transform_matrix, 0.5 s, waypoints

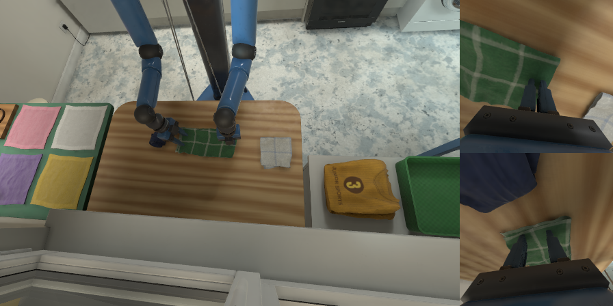R 467 -80 158, 7 37 -93, -98 18 0, 40. L 470 151 154, 0 0 -100, -13 99 0, 10. Base. Camera 812 276 1028, -31 -14 -94, -8 99 -12
right matrix: -0.172 -0.983 0.067 0.467 -0.911 0.185 0.370 -0.080 -0.376 0.002 -0.927 0.158; gripper: 0.040
left matrix: -0.991 -0.134 0.001 0.470 -0.134 0.991 -0.001 0.151 0.000 -0.001 -1.000 0.154; gripper: 0.010
base: 0.000 0.000 0.000

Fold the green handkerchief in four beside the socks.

right matrix: -0.278 -0.954 0.112 0.476 -0.884 0.299 0.360 -0.106 -0.377 0.001 -0.926 0.186; gripper: 0.043
left matrix: -0.998 -0.062 -0.006 0.473 -0.062 0.998 0.002 0.122 0.006 0.002 -1.000 0.173; gripper: 0.026
